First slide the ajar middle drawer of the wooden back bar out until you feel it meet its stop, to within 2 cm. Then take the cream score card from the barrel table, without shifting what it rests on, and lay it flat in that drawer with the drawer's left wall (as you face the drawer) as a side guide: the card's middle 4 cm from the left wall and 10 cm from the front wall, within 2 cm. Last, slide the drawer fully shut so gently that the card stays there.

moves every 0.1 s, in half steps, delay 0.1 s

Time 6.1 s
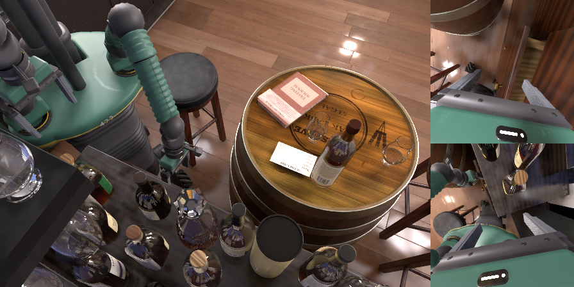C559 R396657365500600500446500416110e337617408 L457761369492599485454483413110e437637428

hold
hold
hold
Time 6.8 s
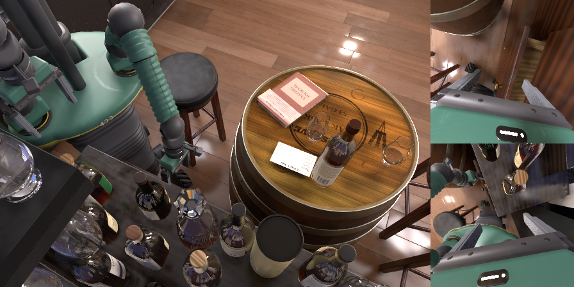C559 R396657365499600500446500416110e337617408 L457761369492599485454483413110e437637428

hold
L499504501
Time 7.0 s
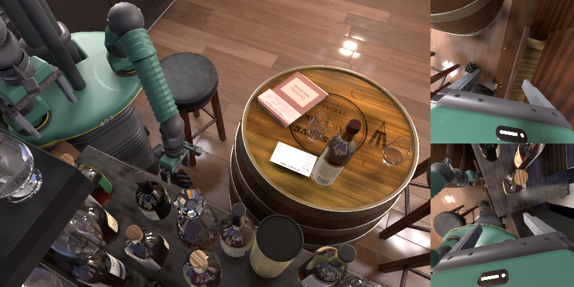C559 R396657365499600500446500416110e337617408 L457761369492599485454483413110e437637428

L499512499
L499524499500498500500
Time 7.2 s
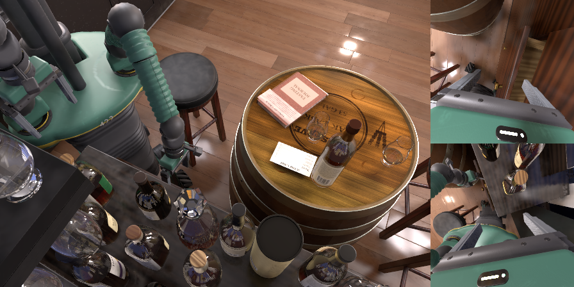C559 R396657365499600500446500416110e337617408 L457762369492599485454483413110e437637428

L500530500
L505532510
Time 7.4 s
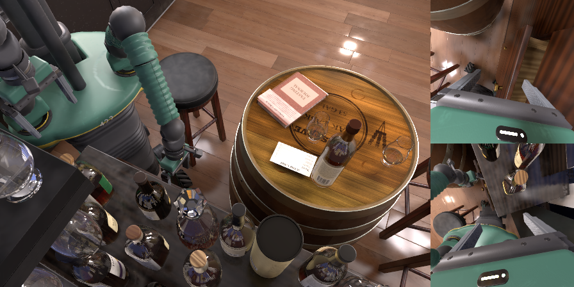C559 R396657365500600500446500416110e337617408 L457765369492599485455483412110e438639426

L509526522499500501500
L520516543
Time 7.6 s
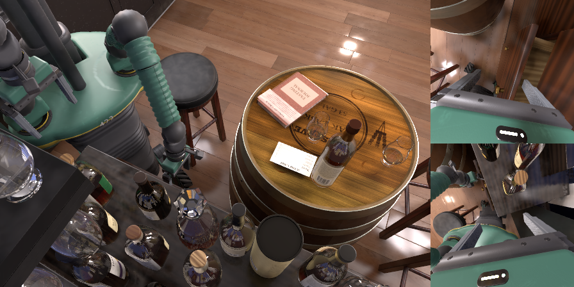C559 R396658364500600500446500416110e337617408 L458768370492599485455483412110e439641425

L530506561
L546502588
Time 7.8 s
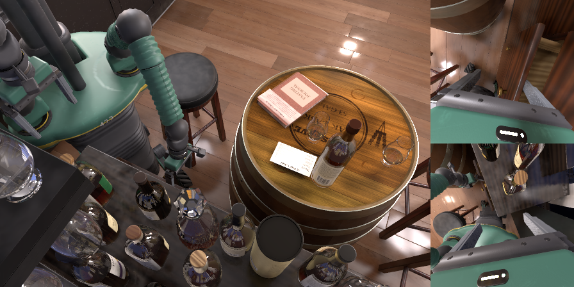C559 R396658364500600500446500416110e337617408 L459769373491598484455482413110e441641426

L554502603
L558502613
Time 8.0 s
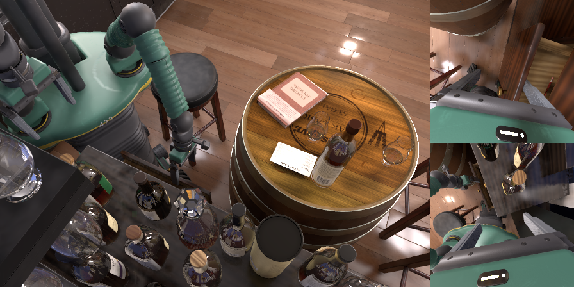C559 R395658364500600500446500416110e337617408 L463769381491598483455481413110e445639431

L558502613
L557502609
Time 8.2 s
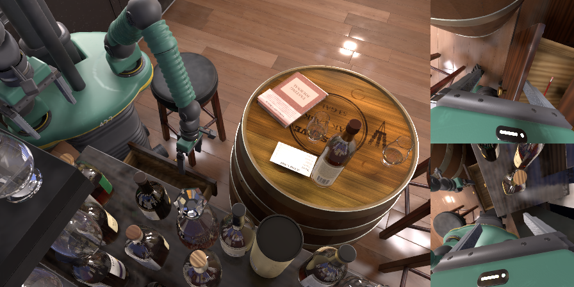C559 R396658364500600500446500416110e337617408 L469769392491598483455481413110e448638437

L551502601
L545502587
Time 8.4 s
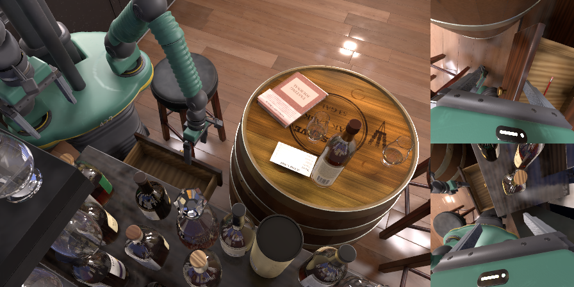C559 R396658364500600500446500416110e337617408 L474769402491598483455480413110e452636443

L536502573
L527502556
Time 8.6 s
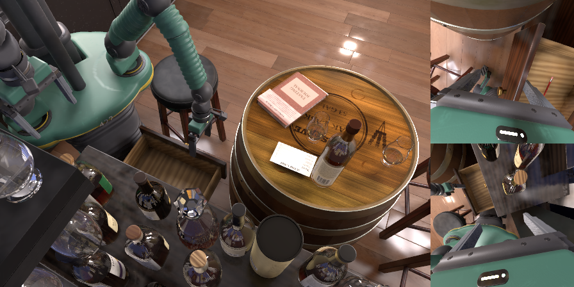C559 R396658364500600500446500416110e337617408 L477769409491598483455480413110e454636448

L521502542
L514502529
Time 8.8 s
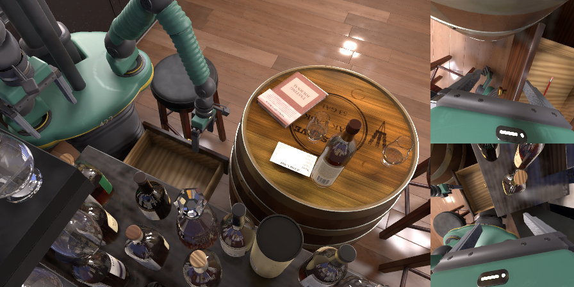C559 R396658364500600500446500416110e337617408 L480769413491598483455480413110e455636451

L511502524
hold
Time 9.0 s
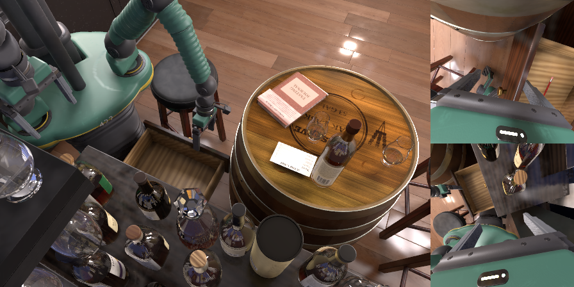C559 R396658364500600500446500416110e337617408 L480769414491598483455481413110e456636452

hold
hold
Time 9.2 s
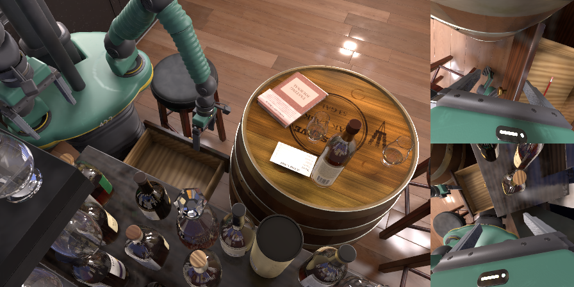C559 R395658364500600500446500416110e337617408 L480769414491598483455481413110e456636452

hold
L506498514
L503492508504498498478
